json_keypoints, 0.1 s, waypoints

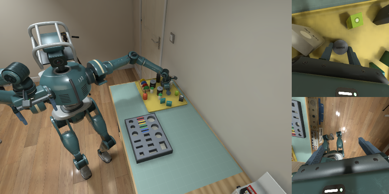R 355 -218 455, 0 0 -100, 0 -100 0, 110. L 300 741 22, 18 16 -97, 68 -73 1, 45. Base. Camera 1002 -220 984, -54 52 -66, 68 73 2
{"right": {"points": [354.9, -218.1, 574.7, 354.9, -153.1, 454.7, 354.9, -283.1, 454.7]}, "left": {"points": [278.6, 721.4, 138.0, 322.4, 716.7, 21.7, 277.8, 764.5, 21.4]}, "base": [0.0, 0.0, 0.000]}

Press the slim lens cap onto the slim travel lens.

{"left": {"points": [278.9, 720.7, 198.4, 318.0, 721.3, 81.9, 281.6, 760.4, 82.1]}, "base": [-0.2, 0.0, -0.001]}
